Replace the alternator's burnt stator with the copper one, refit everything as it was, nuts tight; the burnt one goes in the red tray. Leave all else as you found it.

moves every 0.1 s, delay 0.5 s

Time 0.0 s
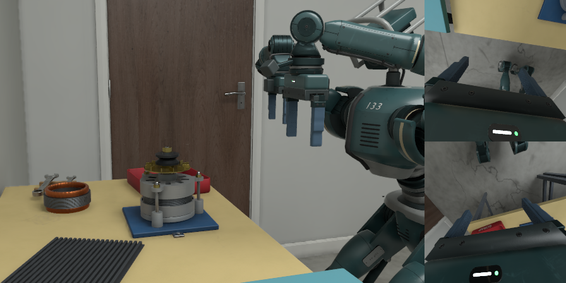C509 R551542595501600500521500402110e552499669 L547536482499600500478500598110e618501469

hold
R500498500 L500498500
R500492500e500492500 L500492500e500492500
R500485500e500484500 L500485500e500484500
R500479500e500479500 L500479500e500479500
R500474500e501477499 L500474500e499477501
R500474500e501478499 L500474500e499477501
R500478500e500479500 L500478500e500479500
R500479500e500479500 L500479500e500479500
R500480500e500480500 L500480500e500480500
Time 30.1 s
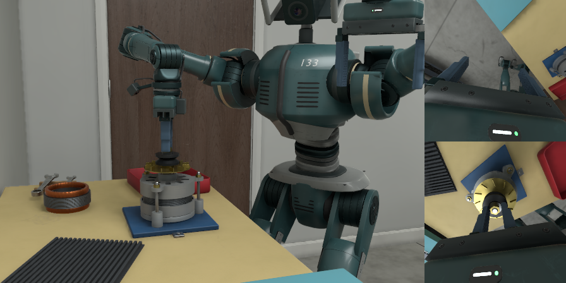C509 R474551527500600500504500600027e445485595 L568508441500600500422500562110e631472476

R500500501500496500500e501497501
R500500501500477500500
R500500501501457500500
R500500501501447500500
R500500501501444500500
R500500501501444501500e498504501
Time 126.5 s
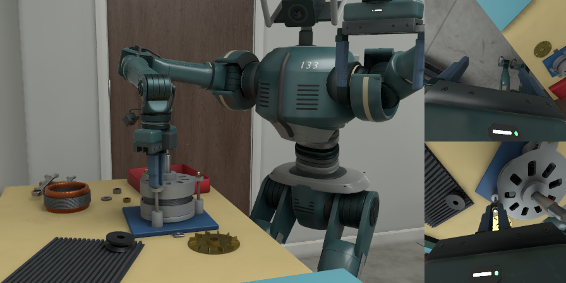C509 R470568508500600500531500595012e448500578 L568508441500600500422500562110e631473476

R500500501500446501500
R500500501500445501500
R500500501500446500500
R500500501501445500500
R499500501501445501500
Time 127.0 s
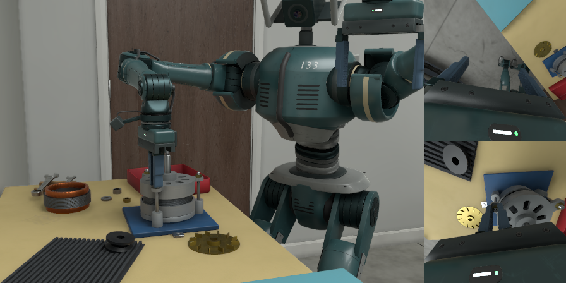C509 R470568507500600500438500578012e447502578 L568508440500600500422500562110e631473476

R499500501500446501500
R499500501500445501500
R499500501500445501500e500499500
R499500501501445501500
R498500501501446501500
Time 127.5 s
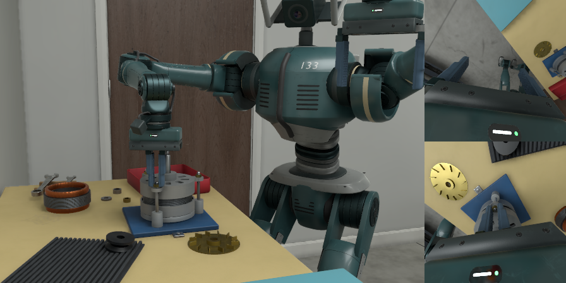C509 R470568507500600500401500488012e447504578 L568508440500600500422500562110e631473476

R498500501500446501500
R498500501500446501500
R498500501500446501500
R498500500500446501500
R498500500500446501500e500497501
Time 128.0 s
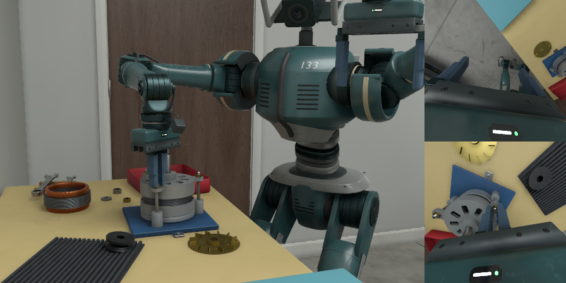C509 R471568507501600500457500410012e447505578 L568508441500600500422500562110e631473476

R498500500500446501500
R498500500500445501500
R498500500500445501500
R498500499499446501500
R498500499499450501500
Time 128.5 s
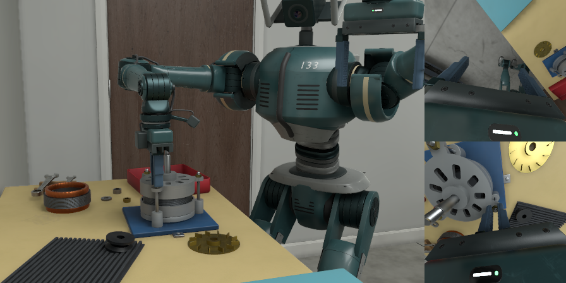C509 R471568508501600500553500415012e447506579 L568508441500600500422500562110e631473476

R499500499500468501500
R499500499500489501500
hold
hold
R499500499499500500510
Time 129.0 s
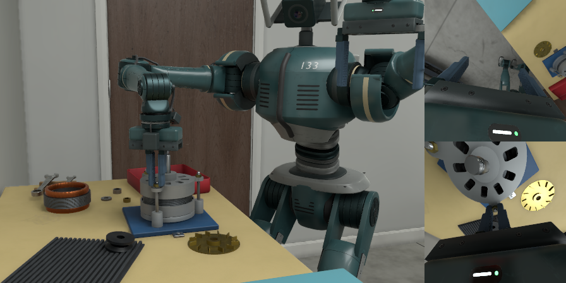C509 R470568508501600500600499499012e446507579 L568507441500600500422500562110e631474476

R499500499499500500508
hold
hold
R500500500500512501500
R500500500500534500500
R500500500500549500500e500495501
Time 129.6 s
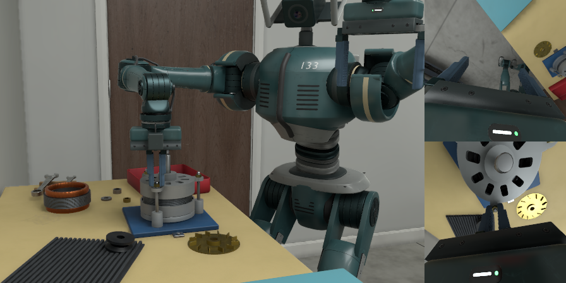C509 R470568508501600500600499509016e446507579 L568508441500600500422500562110e631474476

R500500500500554500500
R501499500500554499500
R500500500500554499500
R500500500500554500500
R500500500500554500500
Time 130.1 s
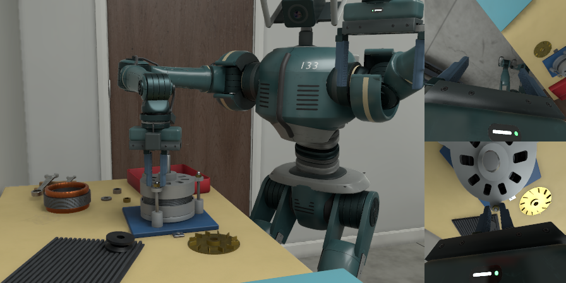C509 R470568507500600500597500476020e446506579 L568508441500600500422500562110e631473476

R500500500499555500500e500496501
R500500500499555500500
R500500500500554499500
R500500500500554499500
R500500500500554500500
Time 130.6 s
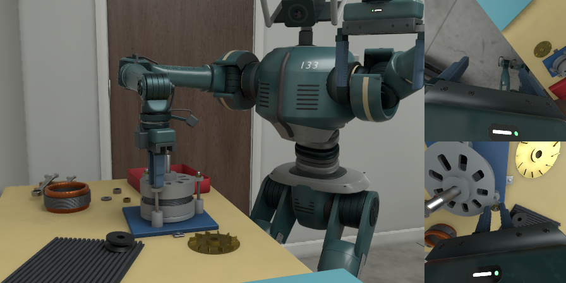C509 R470568508500600500533500405020e447506578 L568508441500600500422500562110e631473476

R500500500500555500500e501495499
R500500500500553500500
R500500500499554500500
R500500500499554500500
R500500500500555499500
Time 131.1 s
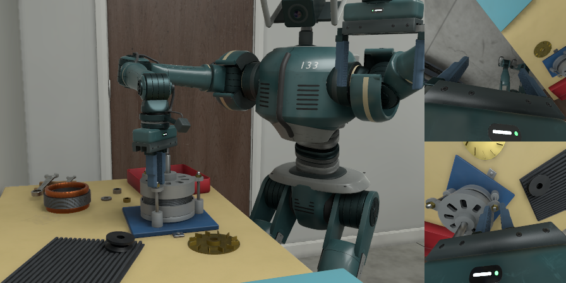C509 R470568508500600500437500422020e447505579 L568508441500600500422500562110e631473476

R500500500500554499500
R500500500500554500500e501495499
R500500500500554500500
R500500500500554500500
R500500500500554500500
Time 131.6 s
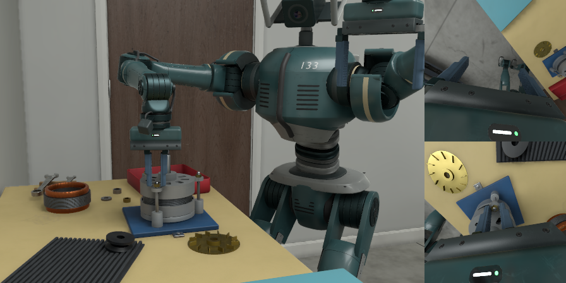C509 R470568508500600500401500511020e447503579 L568508441500600500422500562110e631473476

R500500500500554500500
R500500500500554499500e501495500
R500500500499554499500
R500500500500542500500
R500500500500521500500
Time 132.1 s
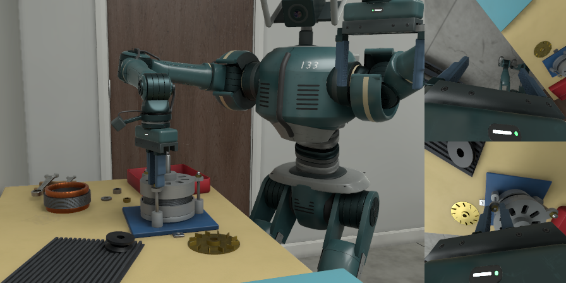C509 R470568508500600500466500594020e447502578 L568508441500600500422500562110e631473476

hold
hold
R500500500500499500480
hold
hold
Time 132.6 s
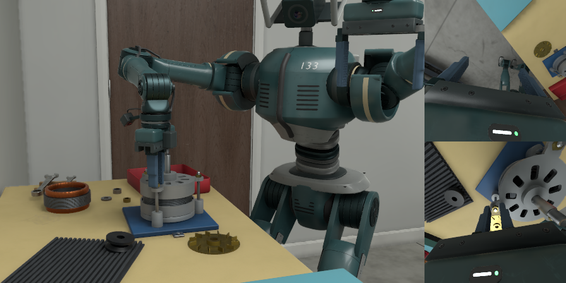C509 R470568508500600500541500591020e448500578 L568508441500600500422500562110e631474476

R500500500
R500500500500497500500
R500500500500478500500
R500500500500457500500
R500500500500448501500
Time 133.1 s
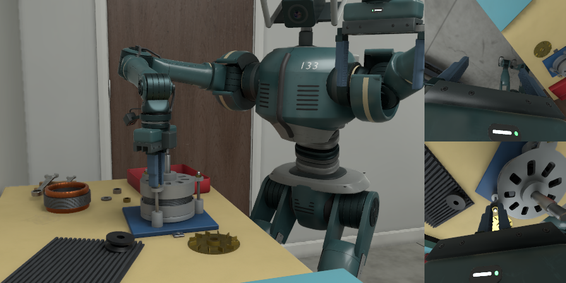C509 R470568508500600500542500591013e448500578 L568508441500600500422500562110e631474476

R500500500500447501500
R500500500500446500500
R500500500501445500500e500500500
R500500501500446501500
R500500501500446501500
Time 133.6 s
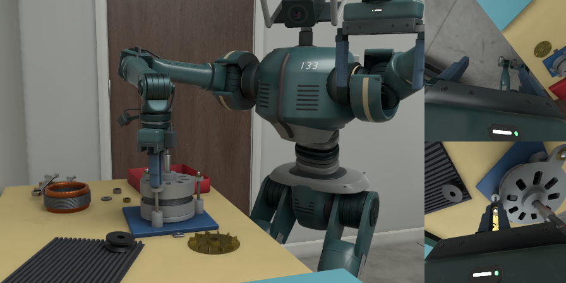C509 R470568507500600500502500600012e447501578 L568508441500600500422500562110e631474476

R500500501501445501500
R500500501501445501500
R499500501501445501500
R499500501500446501500
R499500501500447501500e500499500
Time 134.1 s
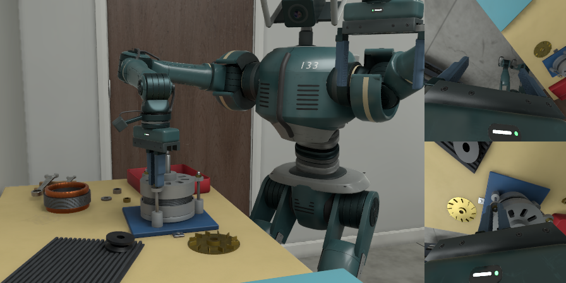C509 R470568507500600499417500555012e447503579 L568508440500600500422500562110e631473476

R499500501501445501500
R499500501501445501500
R498500501500446501500
R498500501500446501500
R498500501500447501500
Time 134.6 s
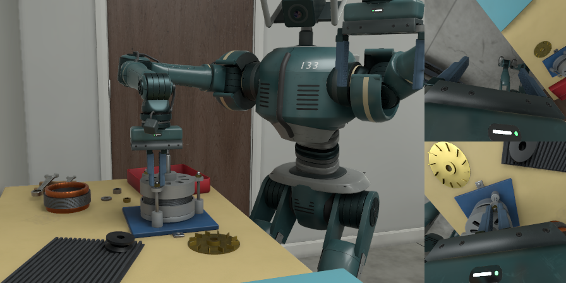C509 R470568507500600499409500459012e447504579 L568508440500600500422500562110e631473476

R498500501500446501500
R498500500500446501500e500500500
R498500500500445501500
R498500500500446501500
R498500500500446501500
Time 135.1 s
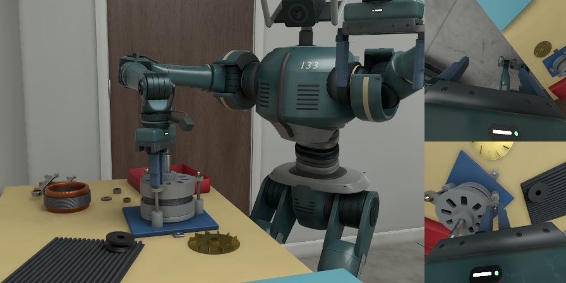C509 R471568507501600500487500401012e447506579 L568508441500600500422500562110e631473476

R498500500500446501500
R498500500500446501500e500497501
R498500499499449501500
R499500499499469501500
R499500499500488501500
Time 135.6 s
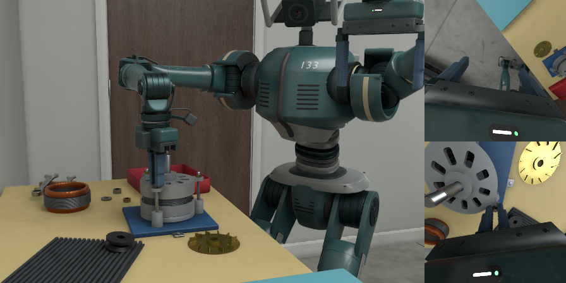C509 R470568508501600500582499443012e446507579 L568508441500600500422500562110e631473476

hold
hold
R499500499499501501510
R499500499499501500508
R500500500500500500500
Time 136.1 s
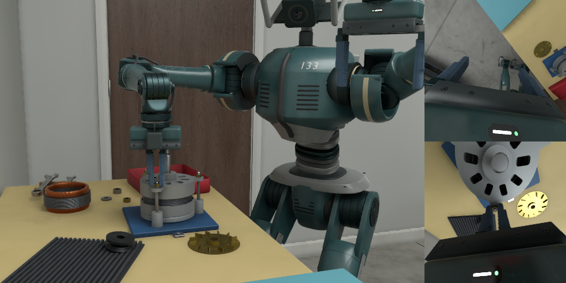C509 R470568508501600500600499508012e447506579 L568508441500600500422500562110e631474476

hold
R500500500500504500500
R500500500500522500500
R500500500500542500500
R500500500500551500500
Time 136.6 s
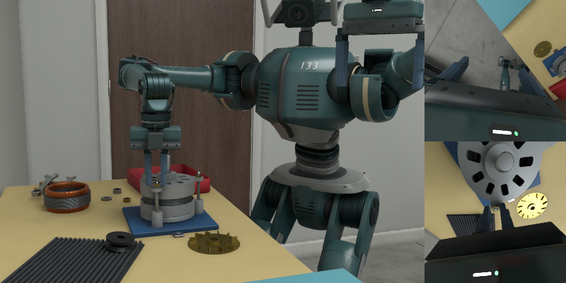C509 R470568507500600500600500509020e446506579 L568508441500600500422500562110e631474476

R500500500500553500500
R500500500500553500500
R500500500499553499500
R500500500499553499500e500497500
R500500500500553500500
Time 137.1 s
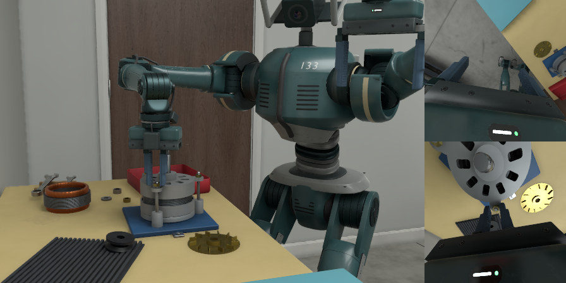C509 R470568508500600500591500459020e447506579 L568508441500600500422500562110e631474476

R500500500500553500500
R500501500500553500500
R500500500500554499500
R500500500500553499500e500496501
R500500500500553500500
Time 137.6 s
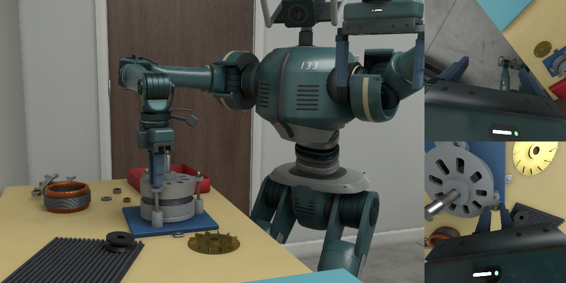C509 R470567508500600500527500404020e447505579 L568507441500600500422500562110e631473476

R500500500500553500500
R500500500499553500500
R500500500499550500500
R500500500500531500500
hold
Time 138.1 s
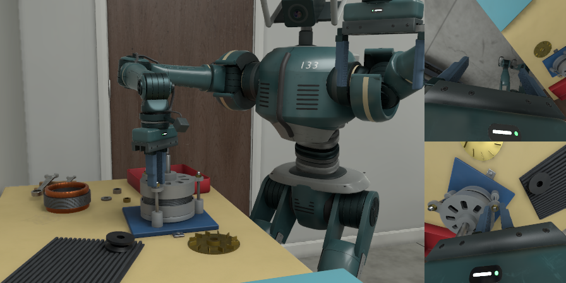C509 R470568508500600500435500424020e447504578 L568508441500600500422500562110e631473476

R500500500500502500500
hold
hold
R500500500500500500480
hold
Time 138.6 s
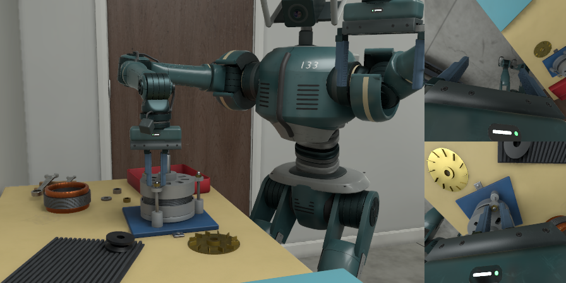C509 R470568508500600500400500491020e447504579 L568508441500600500422500562110e631473476

hold
hold
R499500500500496500500
R499500500500479500500e500497501
R499500500500460501500
R499500500500450501500
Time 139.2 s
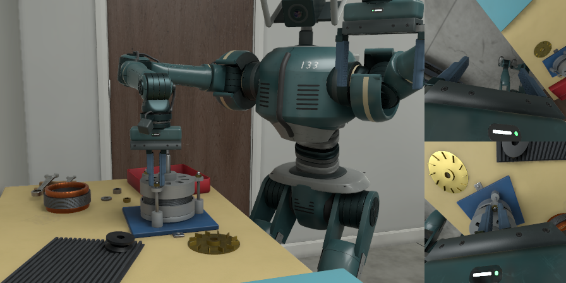C509 R470568508500600500400500492012e447504579 L568508441500600500422500562110e631473476

R499500500500449501500
R499500500500449501500
R499500500500449501500
R499500500500448501500
R499500500500448501500
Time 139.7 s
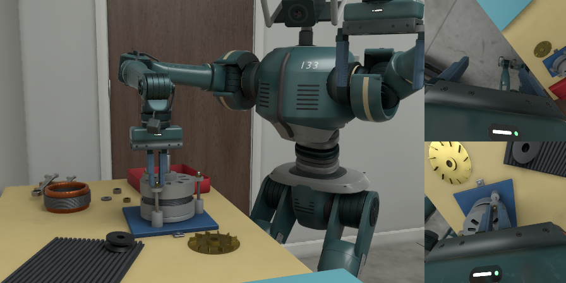C509 R470568508500600500411500454012e447504579 L568508441500600500422500562110e631473476

R499500500500449501500e500500500
R499500500500449501500
R499500500500448501500
R499500500500449501500
R499500500500449501500
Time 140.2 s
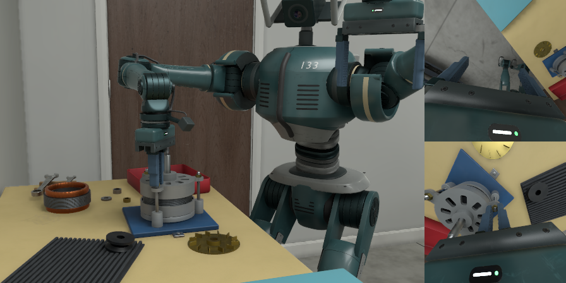C509 R470568507501600500497500400012e446506579 L568508441500600500422500562110e631473476

R499499501500448501500
R499498501500449501500e500496501
R499496501500452501500
R499496501500469501500
hold
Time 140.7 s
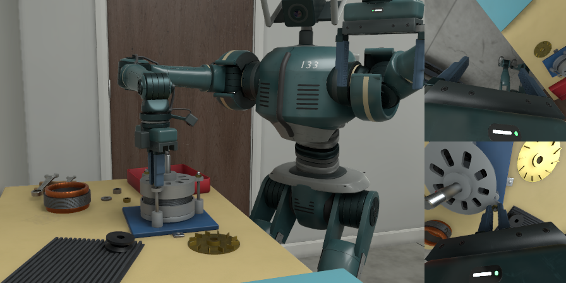C509 R470568507501600500579499439012e446507579 L568508441500600500422500562110e631473476

hold
hold
R500490500501507500500
R500482499501516500500
R501480496500528500500
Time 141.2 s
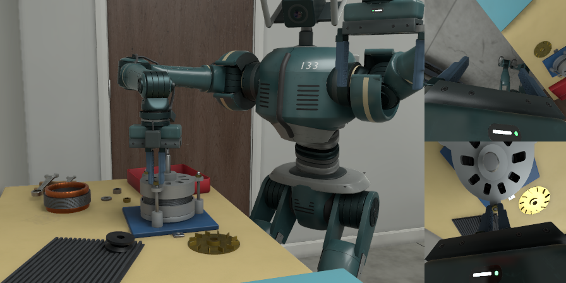C509 R470567507500600500600500499012e446506579 L568508441500600500422500562110e631473476

R503484493500538500500
R505491488500543500500
R506499483500543500500
R507506479499544500500
R508511476499545500500
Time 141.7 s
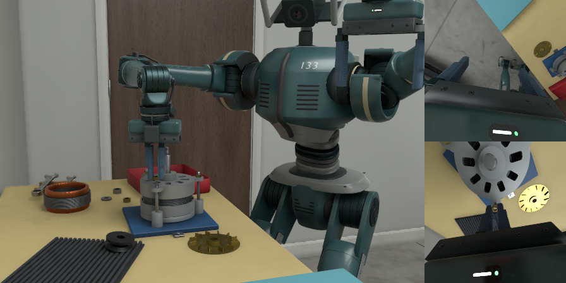C509 R470562507500600500599500483012e447503578 L568508441500600500422500562110e631473476

R508513475499544500500e514502477
R508514475500544500500
R508515476499544499500
R507517478499545499500
R505518481499545500500
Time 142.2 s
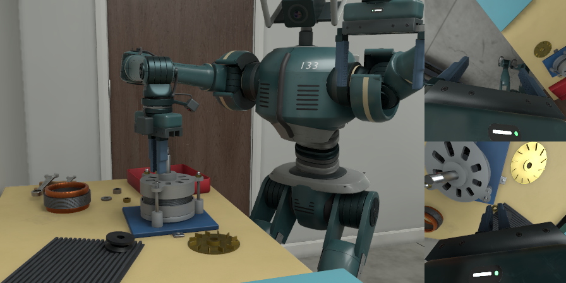C509 R473560499500600500557500418012e452503569 L568508441500600500422500562110e631473476

R505519483500544500500
R505520486500544500500
R504522488500544500500
R502523491499544500500
R502525493499544500500
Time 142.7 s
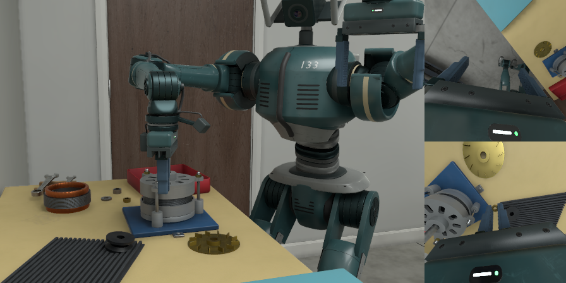C509 R477568486501600500479500402012e460506558 L568508441500600500422500562110e631473476

R501527495500544500500
R501528497500541500500
R500523499500529500500
R500518499499517500500
R500515500
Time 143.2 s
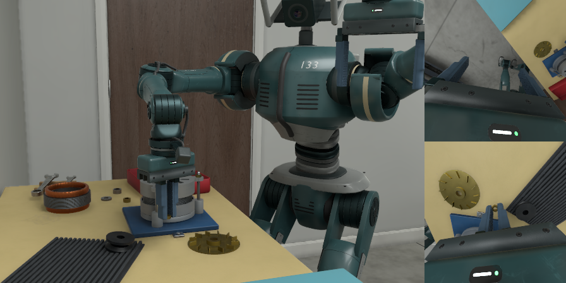C509 R479580480500600500414500449012e466513552 L568508441500600500422500562110e631473476

R500513500500502500500
R500508500
hold
hold
R500500500
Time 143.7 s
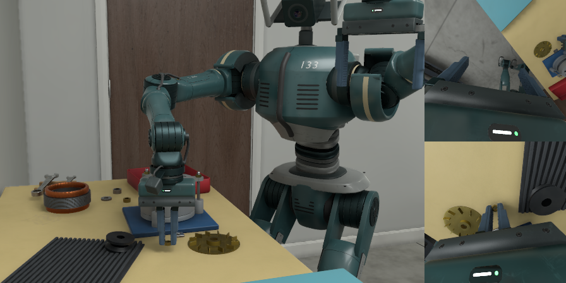C509 R479593479500600500400500501012e468519551 L568508441500600500422500562110e631473476

hold
hold
hold
R500501500500500500511
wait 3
R500499500
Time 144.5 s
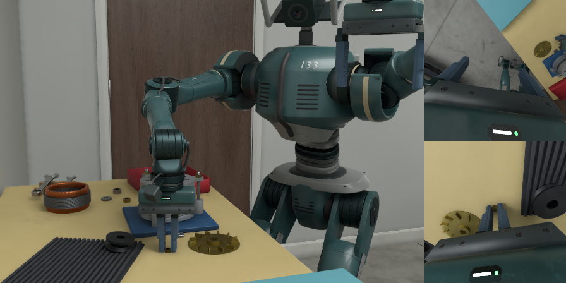C509 R479595478500600500400500501012e468520550 L568508441500600500422500562110e631473476

R500492500500501500500
R500483500500504500500
R500470502500512500500
R501459504500522500500
R503455511500529500500
R505456519500533500500
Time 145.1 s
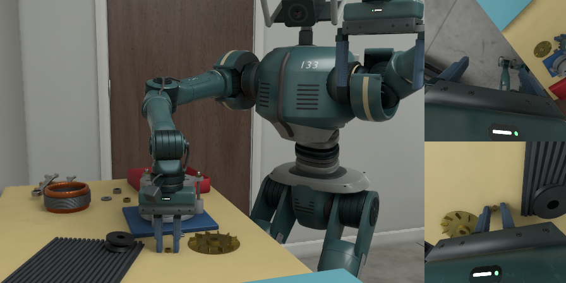C509 R479595479500600500400500501023e468519550 L568508441500600500422500562110e631473476

R508462530500534500500
R510471539500533499500
R511480545500531499500
R512485547501529499500
R513488549501529499500
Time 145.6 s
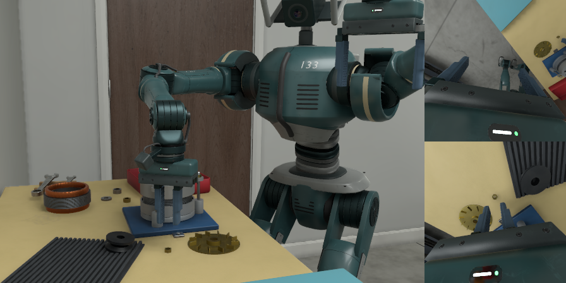C509 R480575482500600500407500536023e462507555 L568508440500600500422500562110e631473476

R513488549501528500500
R512488549501528500500e488484531
R512489547500528499500
R511493541500526499500
R509498533501523499500
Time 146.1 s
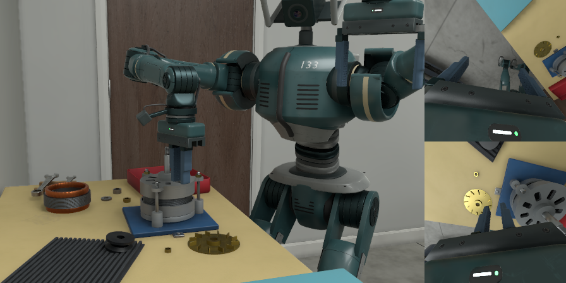C509 R486562504500600499442500581023e451498572 L568508441500600500422500562110e631473476

R506506522501518499500
R503513511501514500500
R501511504501509500500
hold
R500501500
